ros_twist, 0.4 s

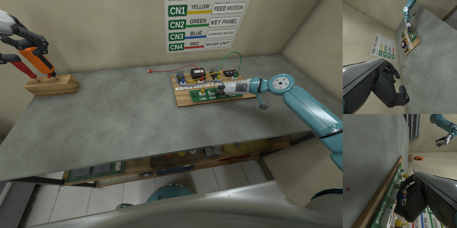R 567 -321 836, 72 6 -69, 3 99 13, 2, tips 13 35 106, 21 58 108, 7 45 63. L 502 289 1092, 34 16 -93, -43 90 0, 14, tips 17 -26 106, 18 -67 108, 6 -44 74. Base. Camera 181 -11 1250, 56 -8 -83, -15 -99 0

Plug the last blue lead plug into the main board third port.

right_twist: {linear: {x: -0.001, y: 0.002, z: -0.005}, angular: {x: 0.00, y: 0.00, z: 0.00}}
right_gripper: {position: 0.000}
right_thumb: {thumb_x: 0.004, thumb_y: -0.002, thumb_z: -0.001}
right_index: {index_x: 0.000, index_y: 0.000, index_z: 0.000}
right_middle: {middle_x: 0.000, middle_y: 0.000, middle_z: 0.000}
left_twist: {linear: {x: 0.000, y: 0.000, z: 0.000}, angular: {x: 0.00, y: 0.00, z: 0.00}}
left_gripper: {position: 0.015}
left_thumb: {thumb_x: 0.000, thumb_y: 0.000, thumb_z: 0.000}
left_index: {index_x: 0.000, index_y: 0.000, index_z: 0.000}
left_middle: {middle_x: 0.000, middle_y: 0.000, middle_z: 0.000}
cmd_vel: {linear: {x: 0.000, y: 0.000}, angular: {z: 0.000}}
